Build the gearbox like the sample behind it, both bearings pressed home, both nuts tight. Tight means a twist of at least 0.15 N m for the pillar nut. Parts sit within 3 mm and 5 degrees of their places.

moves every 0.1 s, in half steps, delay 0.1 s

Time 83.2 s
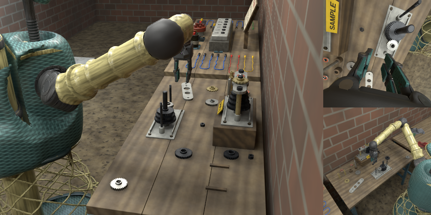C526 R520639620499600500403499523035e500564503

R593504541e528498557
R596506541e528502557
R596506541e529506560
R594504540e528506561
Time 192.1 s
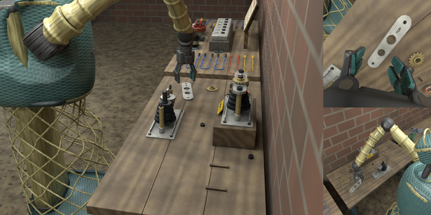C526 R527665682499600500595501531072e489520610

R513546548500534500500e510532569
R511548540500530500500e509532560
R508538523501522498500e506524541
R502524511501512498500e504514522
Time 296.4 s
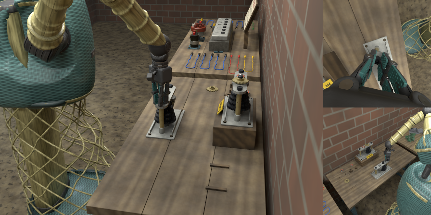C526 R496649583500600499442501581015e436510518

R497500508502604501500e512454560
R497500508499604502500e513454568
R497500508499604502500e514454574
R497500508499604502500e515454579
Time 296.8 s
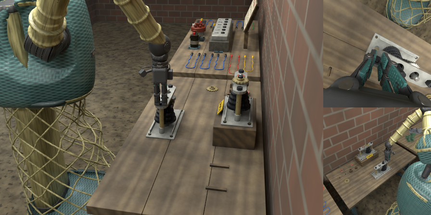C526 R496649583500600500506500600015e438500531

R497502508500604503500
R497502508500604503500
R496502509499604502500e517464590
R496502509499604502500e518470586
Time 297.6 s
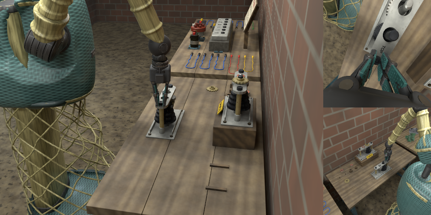C526 R497649582501600500599499484015e444484567

R496502509499604504500e516492568
R496502509499604504500e514496564
R495502511500598503500e513498561
R495502511500580503500e515498562
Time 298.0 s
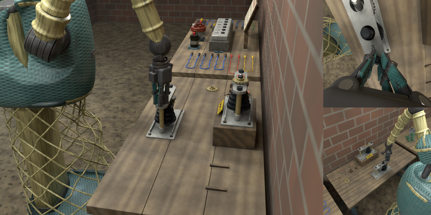C526 R497649582501600500559499419015e447482583

R495502511500556503500e513500558
R495502511500530503500
hold
hold
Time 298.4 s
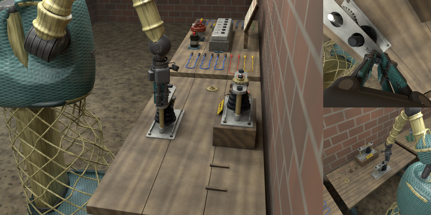C526 R497649582500600499527499404015e449482594

R499498502500500500500
hold
hold
hold
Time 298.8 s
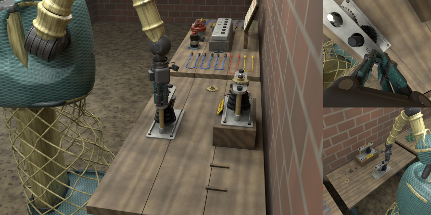C526 R497649582501600499527499404015e449482594

R500500500
hold
hold
hold
R500500500500500500513
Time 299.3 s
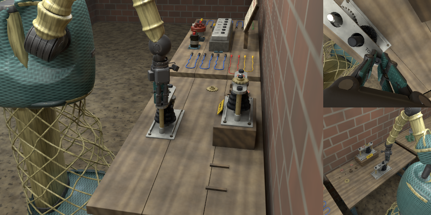C526 R497649582501600499527499404015e449482594

hold
hold
hold
hold
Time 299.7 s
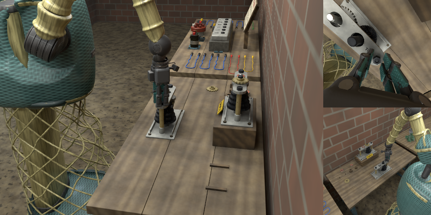C526 R497649582500600499527499404028e449482594

R497500505502484501500
R496502509502462501500
R497502508503436500500
R498500503501412498500e490502444
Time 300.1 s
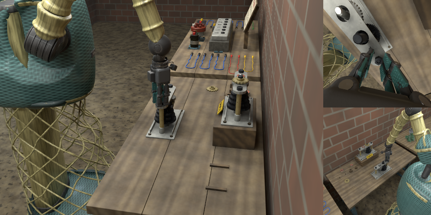C526 R496649583500600500540500408028e449482592

R500498500501400498500
R502498501501398498500
R500498503501396498500e488508430
R500498503501396498500
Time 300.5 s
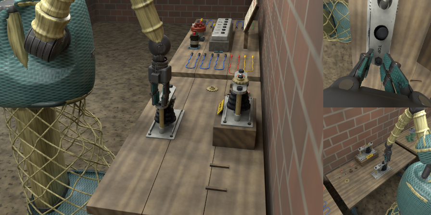C526 R496649583500600500591500458028e447482580

R500500500503396500500
R500500500503398500500e486520419
R500500500501398498500e484524415
R500498500501398498500
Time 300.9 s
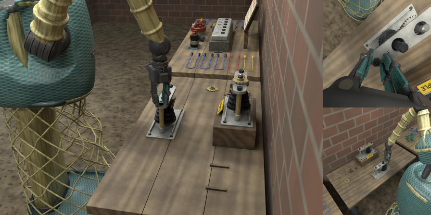C526 R496649583500600500594500535028e444486563

R500498500501398498500e486534412
R500500500500398500500
R500500500500398500500e487544415
R502500501501396498500
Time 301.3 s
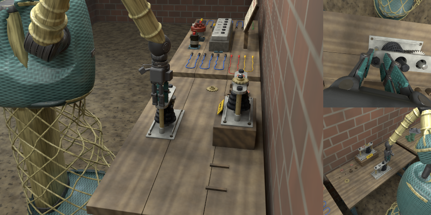C526 R496649583500600500531500595028e441492544

R500500500501398498500e485550421
R500498500501398498500
R502500501501398498500e489550433
R500500500500398500500
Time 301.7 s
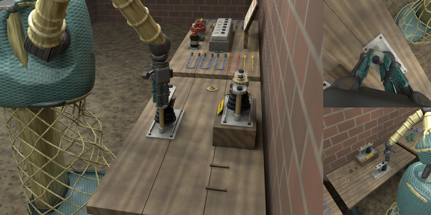C526 R496649583500600500454500589028e437503527

R500500500500398500500e491548447
R499500502501398498500
R500500500501396498500e492544455
R500498500500396500500
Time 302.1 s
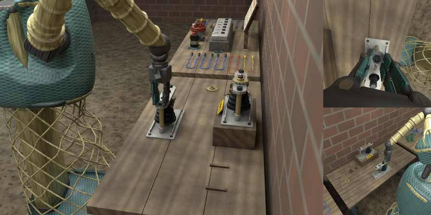C526 R496649583500600500405500530028e435514515

R499500502500398500500e495540465
R500500503501398498500
R500500500501398498500e495536472
R500498500500398500500
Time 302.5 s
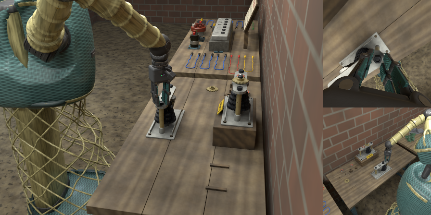C526 R496649583500600500412500453028e434522507

R499500502500396500500e496532478
R499500502500396500500
R500500500501396498500e495530479
R500500500501398498500
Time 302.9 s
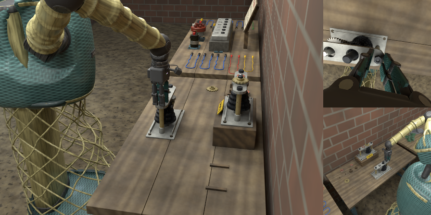C526 R496649583500600500472500404028e433529502

R500500500500418500500e498522486
R500500500500446500500
R500500503500472500500
R499500502500490500500
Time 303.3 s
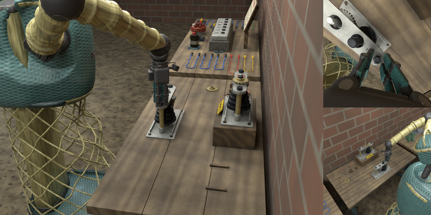C526 R496649583500600500525500403028e433534499

hold
R500500500500500500472
hold
hold
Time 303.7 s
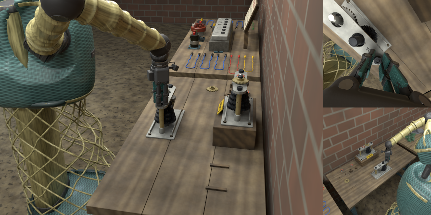C526 R496649583500600500527500404016e433534499

hold
hold
R499500504500514500500
R499500504500534500500
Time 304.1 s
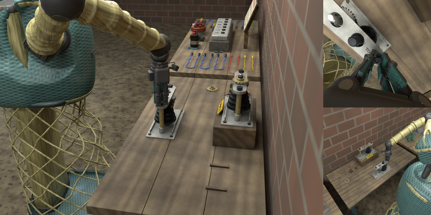C526 R496649583500600500527500404015e433534499

R499500504500556500500e503490507
R499500504500578500500
R499500504499588502500
R499500504499590502500e505480513
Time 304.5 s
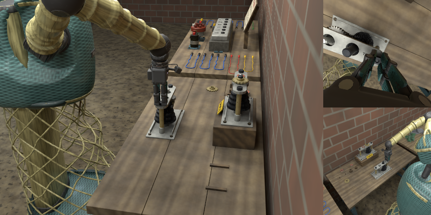C526 R496649583500600500479500402015e433531500

R499500504500592500500
R499500504500592500500
R499500504500592500500e503474520
R499500504500590500500
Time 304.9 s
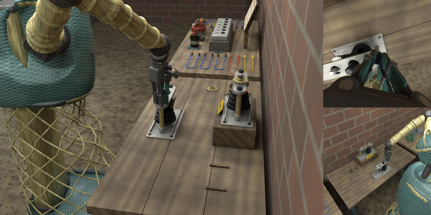C526 R496649583500600500421500438015e434526504

R499500504500580500500
R499500504500564503500e504480518
R498500506500554503500
R498500506500552500500
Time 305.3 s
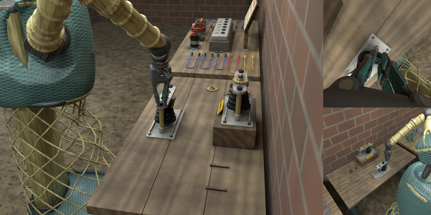C526 R496649583500600500401500489015e434520508

R498500506500552500500e506482516
R498500506500552500500
R498500506500552500500
R498500506500554503500e504482518
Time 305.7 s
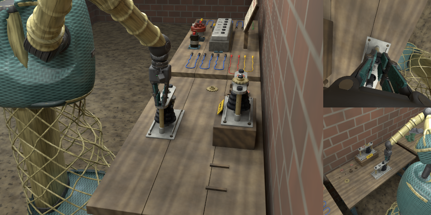C526 R496649583501600500403501523015e435516512

R498500506500554503500
R498500506500552500500
R498500506500552500500e505480521
R498500506500552500500
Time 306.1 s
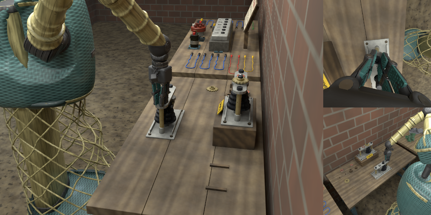C526 R496649583500600500422501563015e436511517

R498500506502552501500
R498500506502552501500e506478526
R498500506499552502500e506480526
R498500506499552502500
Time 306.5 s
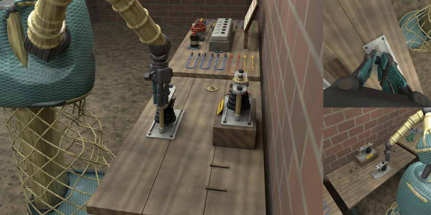C526 R496649583501600500452501588015e437506522

R498500506502552501500
R498500506502552501500
R497500508502552501500e508478533
R497500508502554501500e508478533
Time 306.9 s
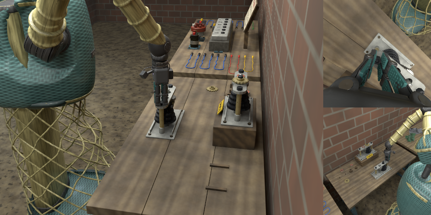C526 R496649583501600500489500599015e438501530

R497500508502554501500e509480536
R497500508500552503500e509480536
R497500508500544503500e507484532
R497500508500534500500e505490523
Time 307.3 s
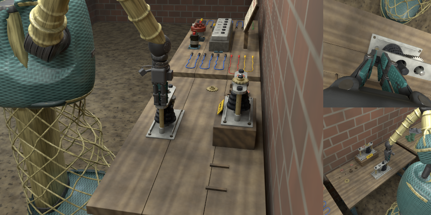C526 R496649582500600500524500597015e440496538

R497500508500520500500e505494513
Re504498505
R497500508502502501500
hold
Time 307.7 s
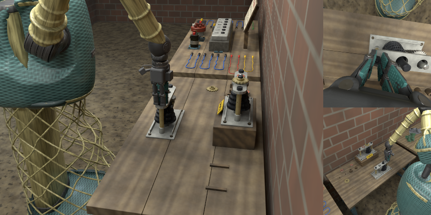C526 R496649582501600499539500592015e440494541

R499498502500500500500
hold
hold
hold
hold
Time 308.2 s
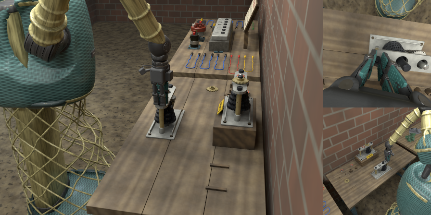C526 R496649582501600499539500592015e440494541

R500498503500500500513
hold
hold
R499500502
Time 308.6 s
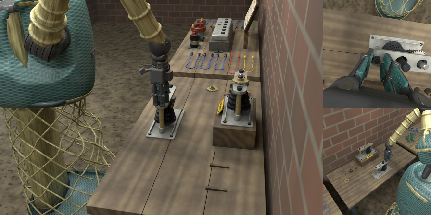C526 R496649583501600499539500592028e440494541

R499500502502490501500
R499502504502470501500
R499502504500446500500e497526459
R499500502500424500500
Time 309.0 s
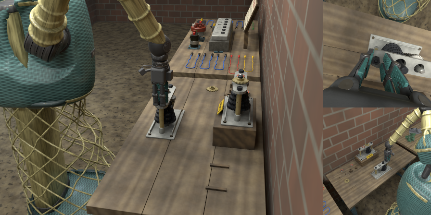C526 R496649583500600500529500596028e440496538

R500498500500410500500e487544435
R500500500501406498500
R500500500501420498500e491540447
R500500500500444500500
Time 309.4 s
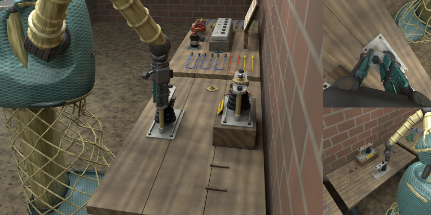C526 R496649583500600500458500591028e438505525

R499500502500468500500
R500500503500486500500
hold
hold
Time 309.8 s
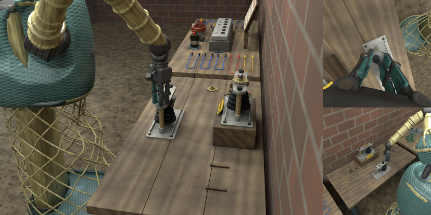C526 R496649583500600500440500580028e437509520

R500500500500502500472
hold
hold
R498498506
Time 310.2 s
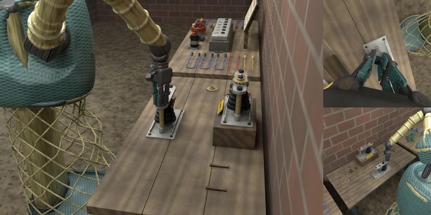C526 R496649583500600500440500580015e437508520

R498498506500506500500
R498498506500516500500
R498498506500528500500
R498498506500542500500e502486518
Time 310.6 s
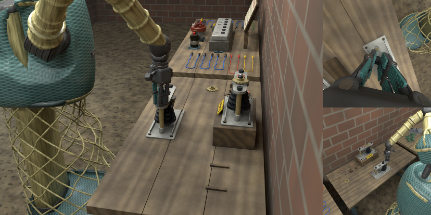C526 R496649583500600499447500585015e437507522

R498498506500548500500
R497498508500550500500
R497498508500552500500
R497498508500552500500e507478532
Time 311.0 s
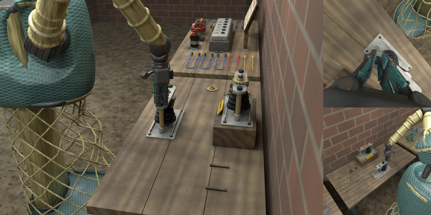C526 R496649583500600500481501598015e438503527

R497498508500552500500
R497498508502552501500
R497498508502552501500
R497498508500550500500e506480536
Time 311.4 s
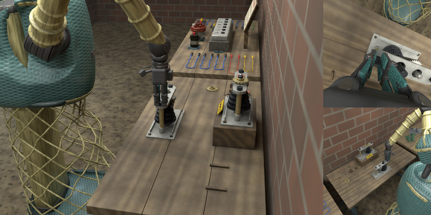C526 R496649582500600500520500598015e439498535

R497498508502552501500
R497498508502552501500
R497500508500550503500
R497500508500552503500e508482540
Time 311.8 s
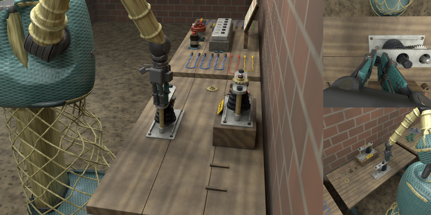C526 R496649582501600500555500584015e441493544

R496500509499552502500e508484540
R496500509499552502500e508484540
R496500509502546501500e508486537
R496500509502536501500e506490529
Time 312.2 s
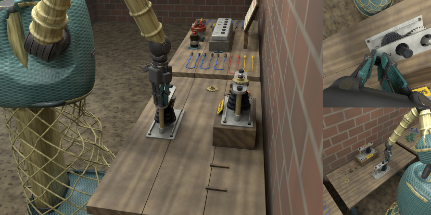C526 R496649582501600499582500557015e442489553

R496500509502522501500e505496513
Re503500502
hold
hold
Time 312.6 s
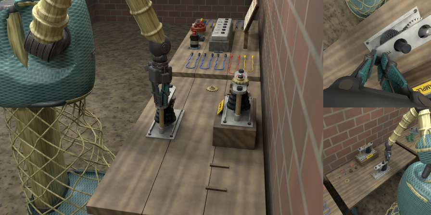C526 R497649582501600499589500545015e443487557

R499498502500500500500
hold
hold
hold
R500500500
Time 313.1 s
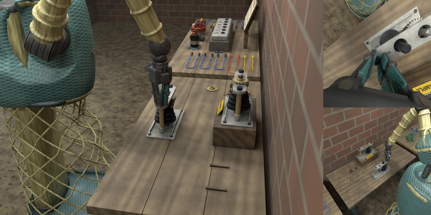C526 R496649582501600499589500546015e443487557

hold
hold
hold
R500500500500500500513
hold
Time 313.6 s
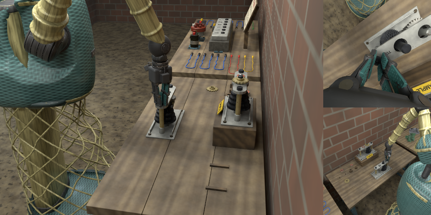C526 R496649582501600500589500546015e443487557

hold
hold
R499498502500496500500
R498498506502480501500
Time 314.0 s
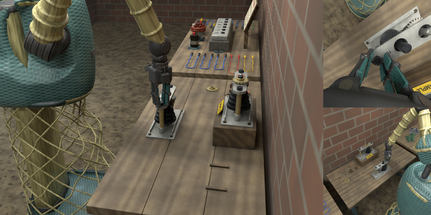C526 R497649582501600500589500546028e443487557

R497500508502458501500
R498500503500434500500e492522445
R499500502501416498500
R500500500501410498500e487538422
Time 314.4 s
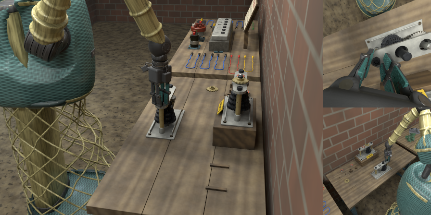C526 R496649583500600500571500571028e442490550

R502500501501408498500
R502498501501408498500e488544428
R500498500500408500500
R500500500500408500500e490546439
